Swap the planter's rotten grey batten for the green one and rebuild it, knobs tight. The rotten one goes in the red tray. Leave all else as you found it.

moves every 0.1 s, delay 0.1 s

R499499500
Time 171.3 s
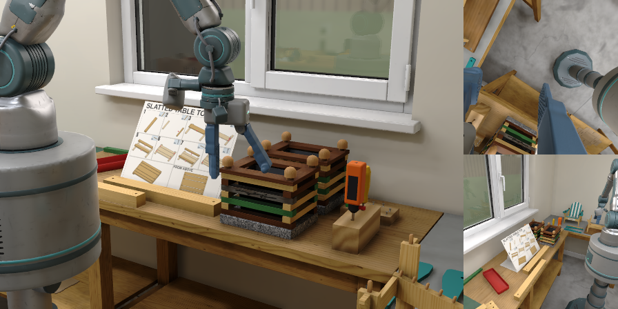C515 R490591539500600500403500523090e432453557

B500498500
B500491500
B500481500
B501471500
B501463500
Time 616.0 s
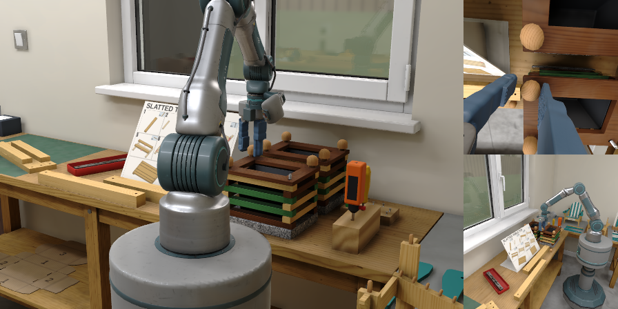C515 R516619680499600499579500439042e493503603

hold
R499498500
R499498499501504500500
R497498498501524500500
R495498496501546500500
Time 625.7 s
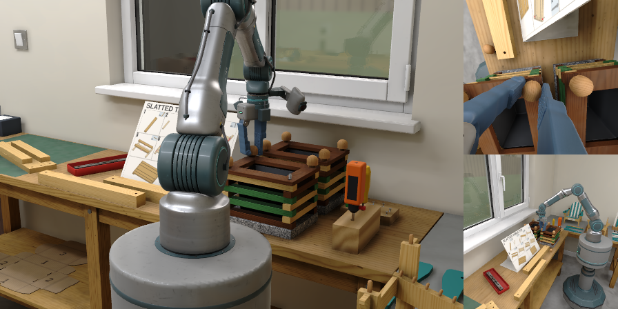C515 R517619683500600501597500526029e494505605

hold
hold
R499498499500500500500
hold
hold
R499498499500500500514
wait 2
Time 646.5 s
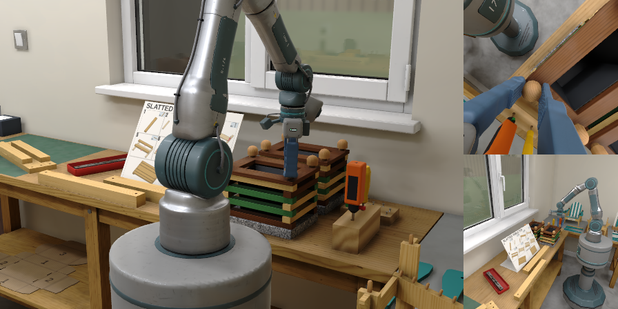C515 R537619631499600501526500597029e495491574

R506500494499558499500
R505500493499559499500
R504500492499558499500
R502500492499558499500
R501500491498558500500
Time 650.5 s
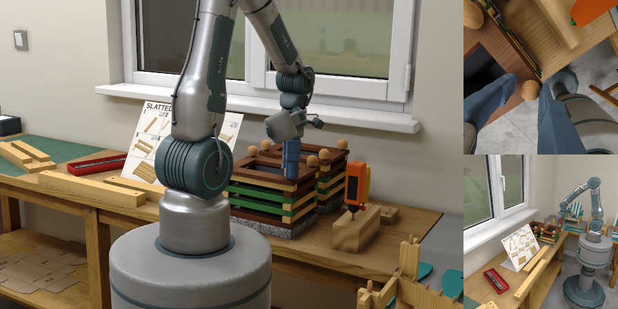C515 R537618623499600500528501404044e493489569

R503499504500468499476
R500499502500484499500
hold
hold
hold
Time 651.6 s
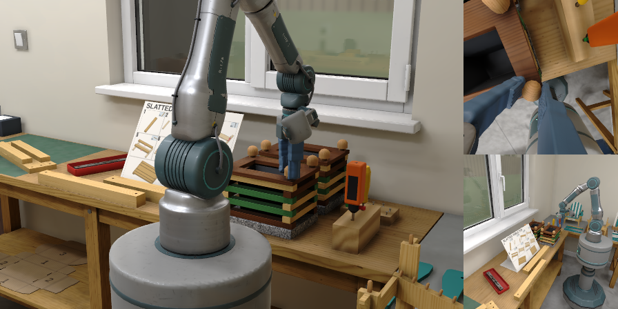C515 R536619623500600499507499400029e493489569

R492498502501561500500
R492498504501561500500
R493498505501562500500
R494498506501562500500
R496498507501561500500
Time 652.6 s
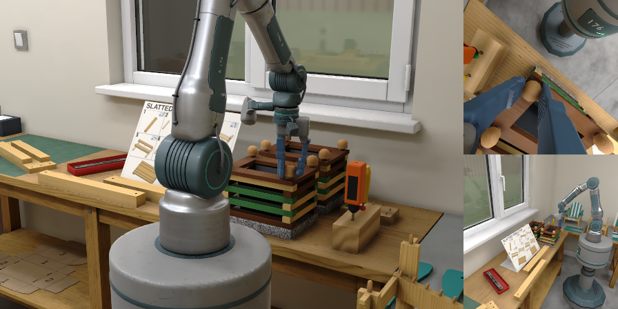C515 R532619629499600499412499548029e493490572

R505498505500561498500
R506498504500561498500
R507498502500560498500
R507498501499560499500
R507498499499560499500
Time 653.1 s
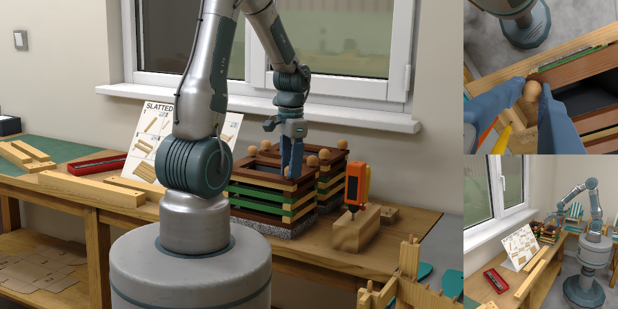C515 R535619631499600501489499599029e495491574

R507498497499560499500
R506498496499560499500
R505498495498560499500
R504498493498560499500
R502498493499560500500
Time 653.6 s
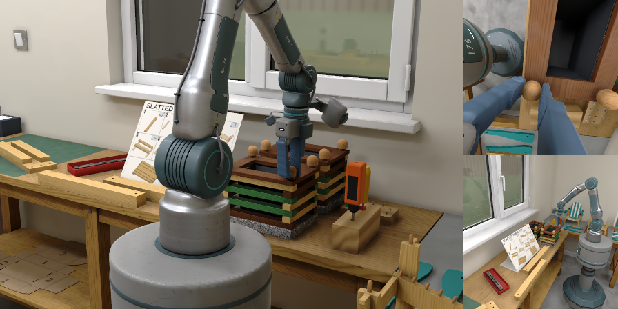C515 R539619629500600501587500549029e496491573

R500498492499561500500
R499498493499557500500
R498498495499537500500
hold
hold
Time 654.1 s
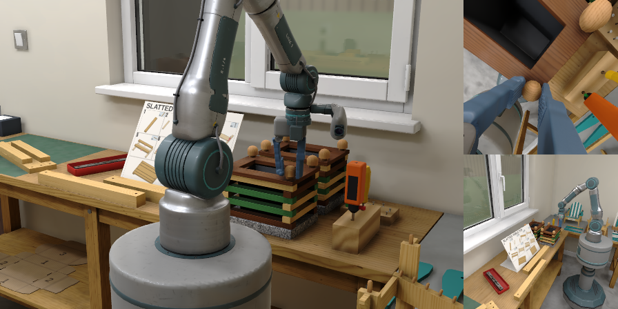C515 R540619626500600500597500476029e495490572

hold
R499498500500500500514
hold
hold
hold
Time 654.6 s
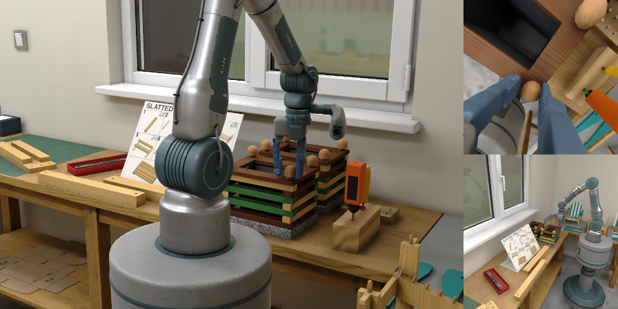C515 R540619626500600500597500476043e495490572

R499499501500486501500
R501499505500463501500
R502499508500444500500
R499499509500437500500
R495499508501437500500
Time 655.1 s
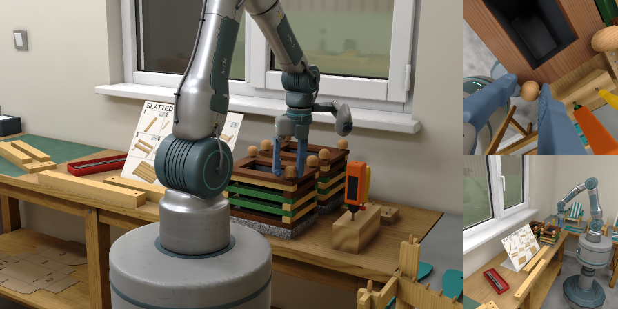C515 R540619629500600499591501541043e497491574

R492499507501437500500
R490499505501437500500
R489499503501436500500
R489499501501437501500
R489498499500437501500
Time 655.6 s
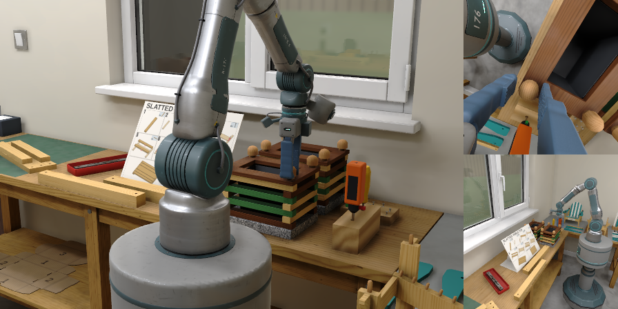C515 R536619632500600500503500600043e495491575

R489498497500437500500
R490499494501437500500
R491499492501437501500
R493499491500437501500
R495499489500436501500
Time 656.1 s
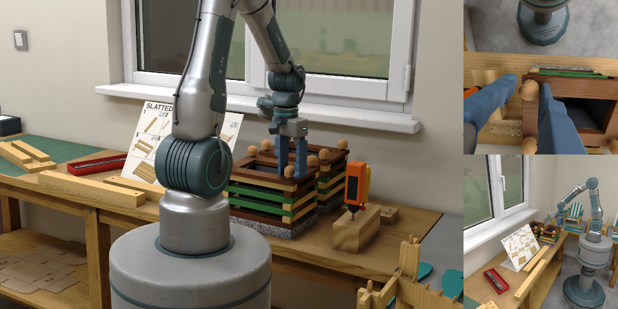C515 R532619630501600500417500556043e492490572

R497499488500436501500
R500499489500437501500
R502499489500437500500
R505499490500437500500
R506498491500437500500
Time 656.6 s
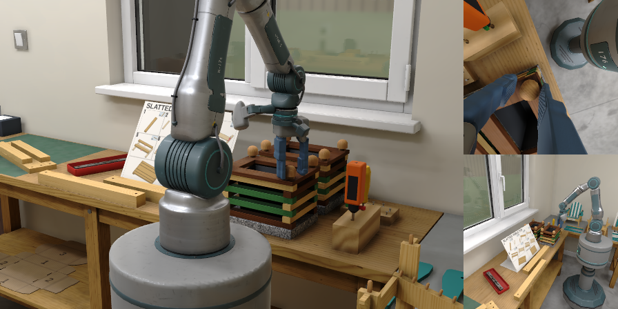C515 R532619624500600501419501441043e491489568

R508499493499437500500
R509499495499437500500
R509499498500436500500
R509499501500436500500
R507499503500445499500
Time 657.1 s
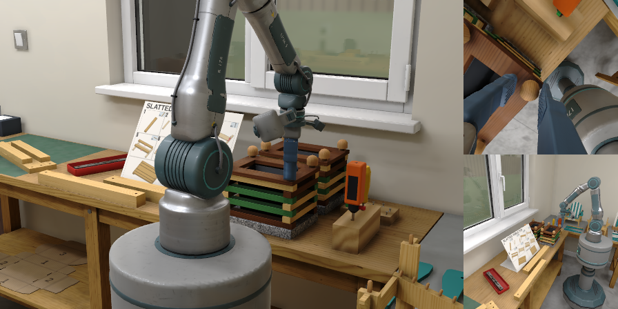C515 R536619623499600500507501400043e493489569

R504499504500460499500
R501499503500477500476
R499499501500490500500
R499499501
hold
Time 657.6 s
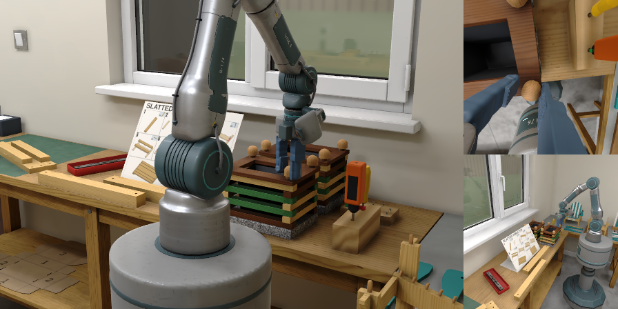C515 R538619624499600500555500417030e494490570

hold
hold
R498498500501513500500
R495498498500536499500
R493498498500554499500
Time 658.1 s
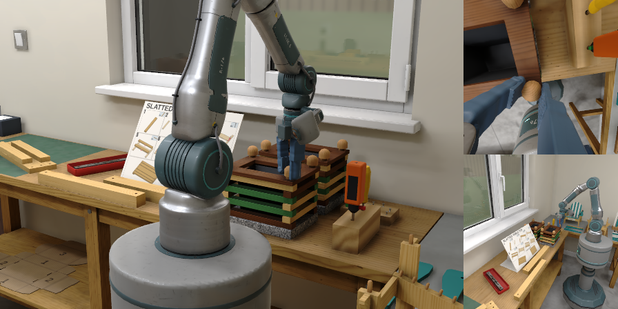C515 R537619623500600500527500404029e494490570

R492498499500560500500
R492498501500561500500
R492498503500561500500
R493498504500562500500
R494498506501561500500
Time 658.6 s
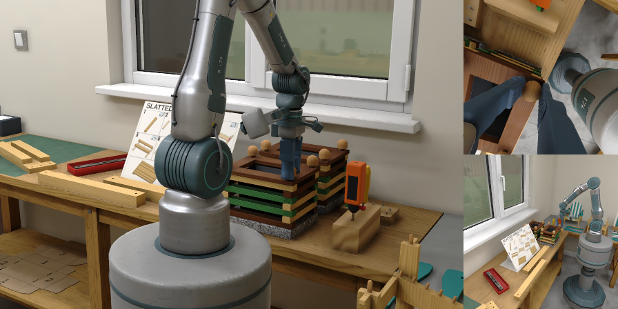C515 R533619624500600499429500430029e492489570

R495498507501561500500
R497498507501561500500
R498498508500562499500
R500498508500561499500
R502498507501561499500
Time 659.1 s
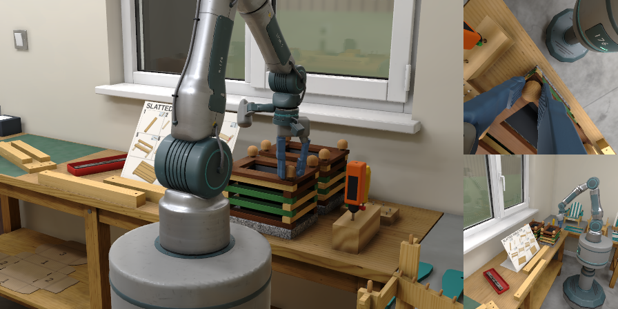C515 R532619628500600499402500517029e493490572

R503498507501561499500
R505498506501561499500
R506498505500561499500
R507498503500560498500
R507498501500560498500
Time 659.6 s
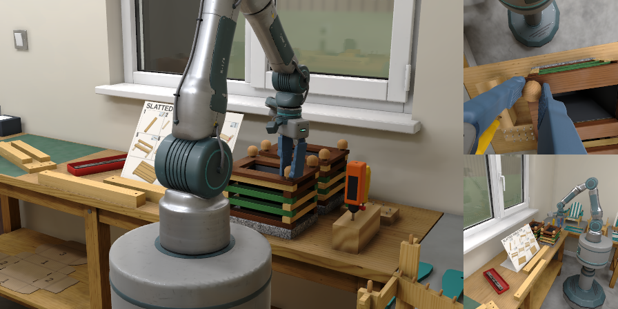C515 R535619631499600500468500595029e494491574

R507498500499560499500
R507498498499560499500
R507498496499560499500
R506498495499560499500
R505498494499560499500
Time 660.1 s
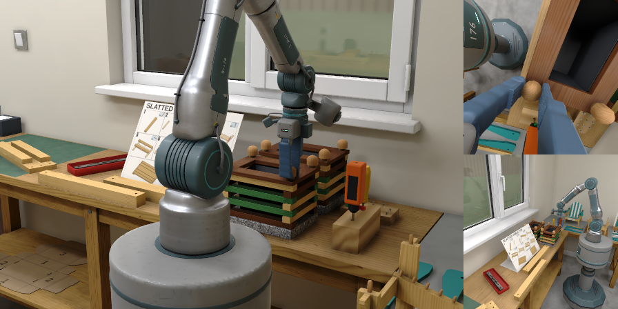C515 R538619630500600501567500574029e496491574

R503498493499560500500
R502498492499561500500
R500498492499561500500
R499498493499548500500
R499498496499525500500
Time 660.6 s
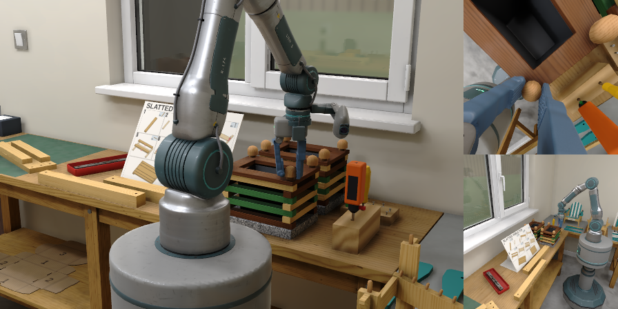C515 R540619626500600501597500478029e495490572

hold
hold
R499498500
R499498500500500500514
hold
hold
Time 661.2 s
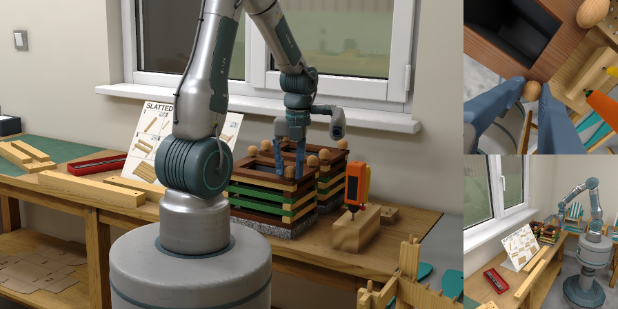C515 R540619626500600500597500476039e496490572

hold
R499499501500486501500
R502499504500463501500
R502499508500444500500
R499499509501437500500
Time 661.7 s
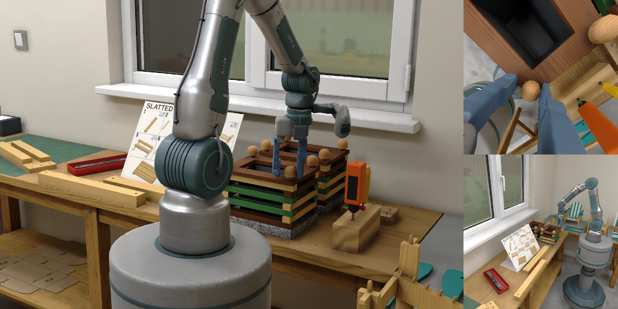C515 R541619628500600500598501519044e497491574

R494499508501437500500
R492499507501437500500
R491499505501437500500
R490499503501437500500
R489499501501437500500
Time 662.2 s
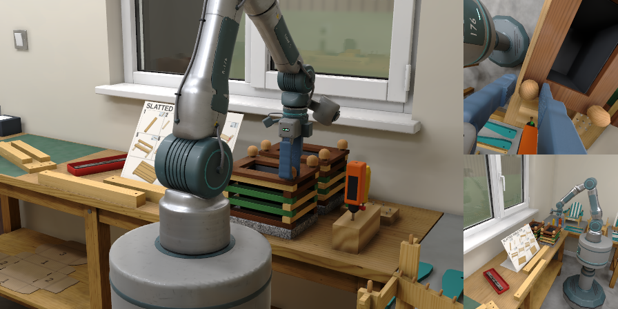C515 R537619632500600500526500597044e496491575

R488498499500437500500
R489498497500437501500
R490499494500437501500
R491499492501436501500
R493499491501436501500
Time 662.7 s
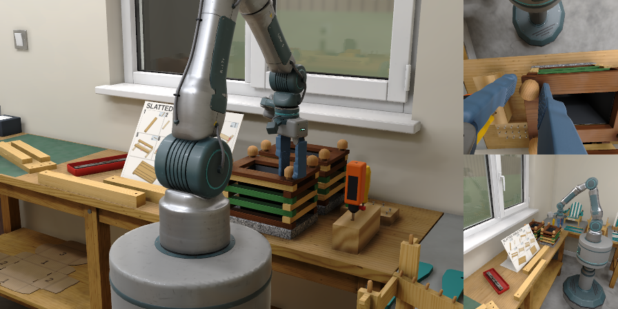C515 R532619630500600500417500556044e493490573

R495499489500437501500
R497499489500437500500
R500499489500437500500
R502499489500437500500
R505499490499437501500
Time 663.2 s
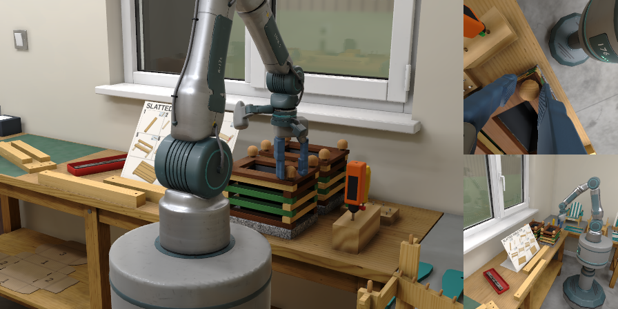C515 R531619625500600501408501460044e491489569

R506498491499437500500
R508499493500437500500
R509499495500436500500
R509499498500436500500
R509499501500437500500
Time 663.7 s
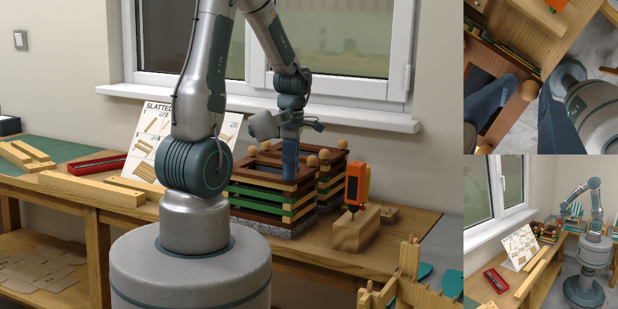C515 R536619622500600500496500400044e493489569

R507499503500445500500
R504499503500460499500
R501499503500476499476
hold
hold
